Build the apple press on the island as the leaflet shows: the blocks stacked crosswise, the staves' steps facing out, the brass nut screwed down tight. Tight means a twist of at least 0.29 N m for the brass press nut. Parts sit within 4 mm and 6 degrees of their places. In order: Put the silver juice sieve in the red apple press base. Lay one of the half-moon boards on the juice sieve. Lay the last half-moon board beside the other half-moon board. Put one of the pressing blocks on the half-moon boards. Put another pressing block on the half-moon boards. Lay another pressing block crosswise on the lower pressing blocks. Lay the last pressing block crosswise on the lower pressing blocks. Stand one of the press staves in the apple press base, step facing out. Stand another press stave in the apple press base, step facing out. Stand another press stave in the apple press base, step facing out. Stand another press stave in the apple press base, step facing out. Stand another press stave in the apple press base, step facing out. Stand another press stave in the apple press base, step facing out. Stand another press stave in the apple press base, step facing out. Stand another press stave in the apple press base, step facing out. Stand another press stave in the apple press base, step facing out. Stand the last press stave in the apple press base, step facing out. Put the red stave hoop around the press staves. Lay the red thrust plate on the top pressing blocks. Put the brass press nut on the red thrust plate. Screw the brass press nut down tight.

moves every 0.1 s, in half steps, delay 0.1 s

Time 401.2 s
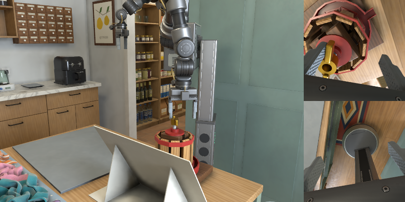C513 R450514695500600500527500596110e502421730 L534581518500600500599500512090e519450522

L549502468
L536502454
L515504444
L494504440
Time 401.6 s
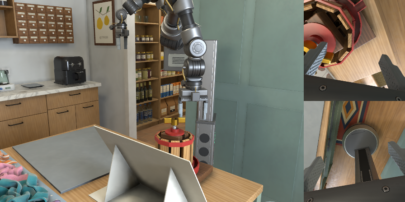C513 R450514695500600500527500596110e502421730 L543582513500600500599500511090e523452521

L472504444
L458504455
L446504474
L439504492
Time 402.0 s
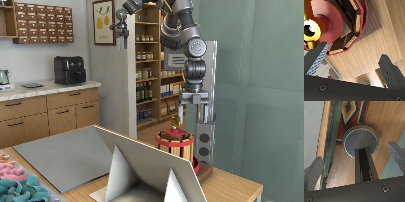C513 R450514694500600500527500596110e502421730 L539582502500600500599500512089e520454520

L439502512
L445502529
L458504545
L477504556
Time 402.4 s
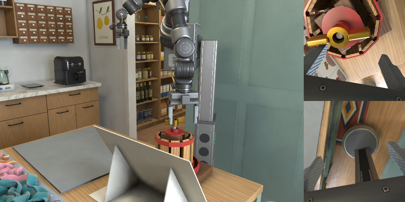C513 R450514694500600500527500596110e502421730 L530582504501600500599499512089e517452521

L498504560
L515502556
L525502544
L524502528
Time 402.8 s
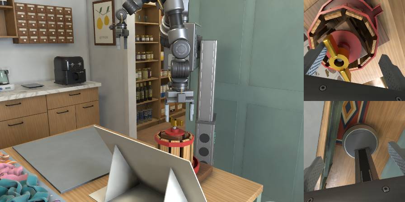C513 R450514694500600500527500596110e502421730 L529583514500600500599500512090e516451522

L515502513
hold
hold
hold
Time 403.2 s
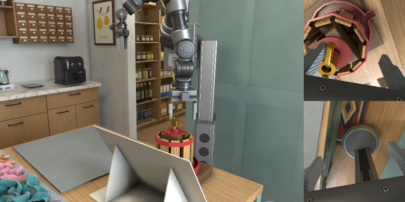C513 R450514694500600500527500596110e502421730 L533583518500600500599500512090e518451522

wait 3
L498502498
L500502498
hold
hold
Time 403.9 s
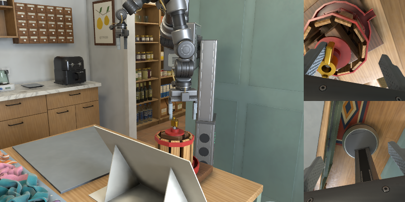C513 R450514695500600500527500596110e502421730 L533583518500600500599500512090e518451522

hold
L511502502
L523504502
L540504496
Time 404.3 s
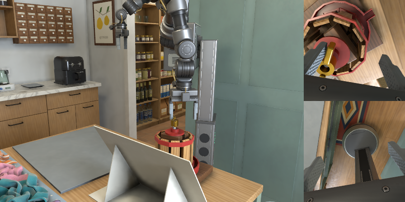C513 R450514694500600500527500596110e502421730 L534583518500600500599500511090e519451522

L550504484
L549502468
L536502454
L513504444
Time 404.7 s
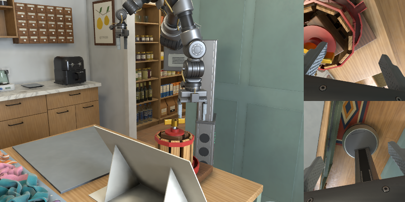C513 R450514695500600500527500596110e502421730 L544583513500600500599500511090e523453520

L492504440
L471504447
L454504456
L444504475
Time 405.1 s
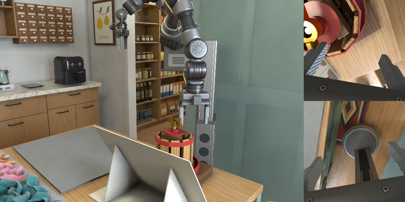C513 R450514694500600500527500596110e502421730 L542583504500600500599500511089e522455520

L438504494
L440502516
L446502535
L463502550
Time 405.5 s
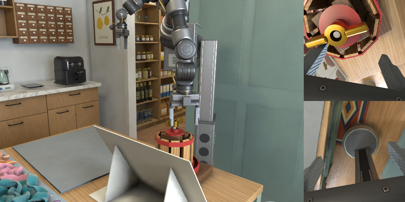C513 R450514694500600500527500596110e502421730 L531583503501600500599499512089e518454520

L481504559
L504504560
L523504554
L543502540
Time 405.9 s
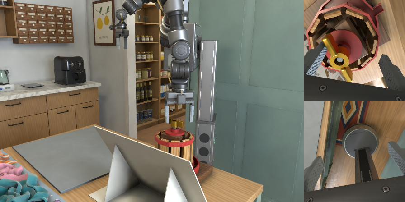C513 R450514694500600500527500596110e502421730 L529584514500600499599500512089e516452521

L554502524
L557504501
L556504483
L543502461
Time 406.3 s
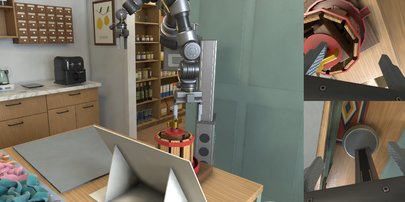C513 R450514695500600500527500596110e502421730 L539584517500600500599500512090e521453520

L528502447
L506502440
L486504440
L465504450
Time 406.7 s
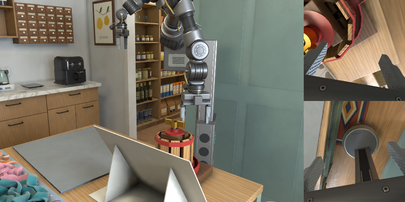C513 R450514695500600500527500596110e502421730 L544584508500600500599500511089e523455519

L450504463
L440504484
L435504503
L442504524
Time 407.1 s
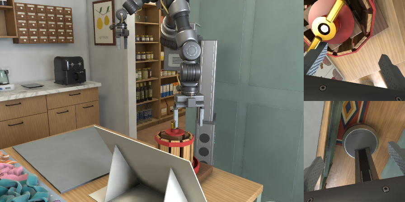C513 R450514694500600500527500596110e502421730 L535585502501600500599499511089e519456519

L453502542
L470502555
L490502561
L514504558
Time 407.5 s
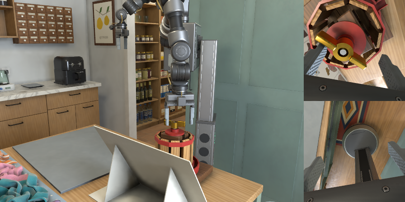C513 R450514694500600500527500596110e502421730 L528585509501600500599500512089e516454520

L531504551
L548502533
L556502513
L558502492
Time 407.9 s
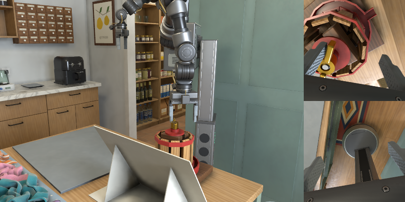C513 R450514695500600500527500596110e502421730 L535585518500600499599500512090e518454520

L552504473
L538504454
L517504443
L496502442
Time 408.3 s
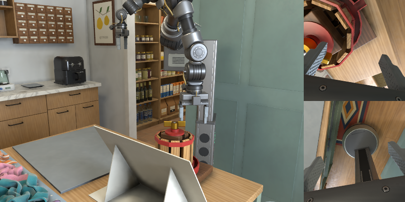C513 R450514695500600500527500596110e502421730 L544585512500600500599500512090e522456519

L478502443
L469504457
L472504471
L494502479
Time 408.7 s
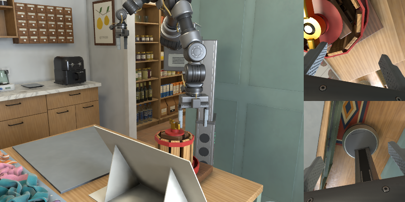C513 R450514694500600500527500596110e502421730 L540586502500600500599500511089e521457518

L516502476
L520502469
L507502464
L474502464
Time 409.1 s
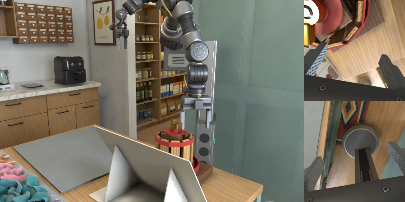C513 R450514694500600500527500596110e502421730 L543586497500600500599500512089e522459518

L444502475
L424502499
L426502525500502500500
L443504542500516500500
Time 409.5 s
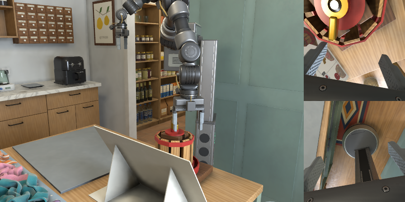C513 R450514694500600500527500596110e502421730 L533586494500600500599500512089e519459518

L462506546500530500500
L475508546500540500500
L478508543500542500500
L479508539500538500500
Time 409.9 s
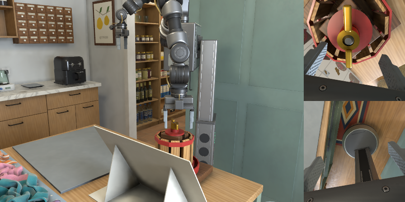C513 R450514695500600500527500596110e502421730 L526587504500600500599500487089e513457519

L482506532500530500500
L486506519500518500500
hold
L496502503
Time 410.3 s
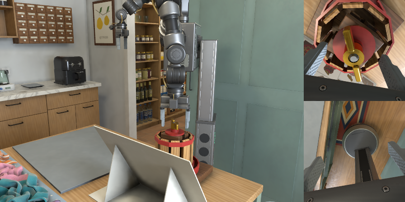C513 R450514694500600500527500596110e502421730 L524588508500600500596499473089e512456520

hold
hold
hold
hold
L494502501
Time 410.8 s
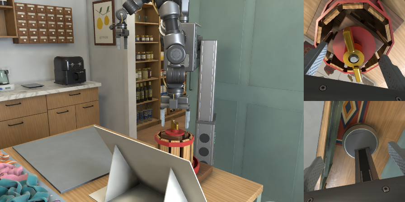C513 R450514694500600500527500596110e502421730 L524587508500600500596500473089e512456520

hold
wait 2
L498502498500500500460
L498502500500500500460
L496502501500500500460
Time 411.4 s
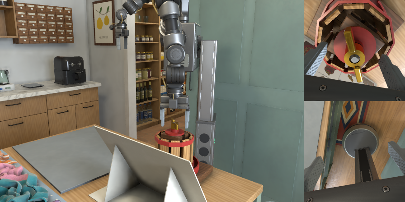C513 R450514694500600500527500596110e502421730 L524587508500600500596500473089e512456520

L496502501500500500460
L496502501500500500460
L498502500500500500460
L496502501500500500460
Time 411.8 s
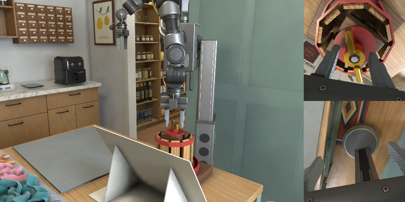C513 R450514694500600500527500596110e502421730 L524587508500600500596500473043e512456520

L496502499500500500470
hold
hold
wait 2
L498502498500518500500
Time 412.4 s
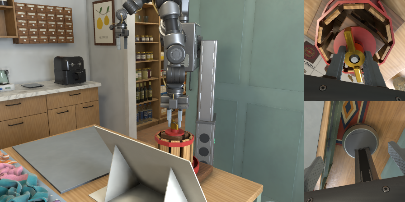C513 R450514695500600500527500596110e502421730 L524587508500600500596500473030e512457520

L498502498500540500500
L498504498500564500500
L498504500500582500500
L498504500500592500500
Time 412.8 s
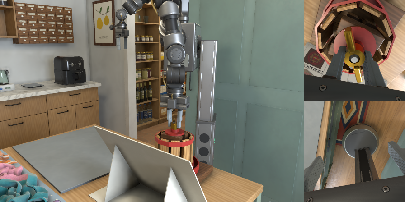C513 R450514695500600500527500596110e502421730 L523587508500600500588500452029e511457520

L498504498500596498500
L498504498500594498500
L498504498500594500500
L498504498500594500500
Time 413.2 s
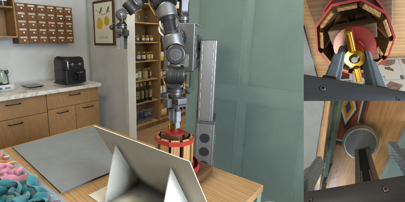C513 R450514695500600500527500596110e502421730 L523588508500600500542500409029e508457520

L498504498500592500500
L498504498500576500500
L498504498500558500500
L498504498500532500500
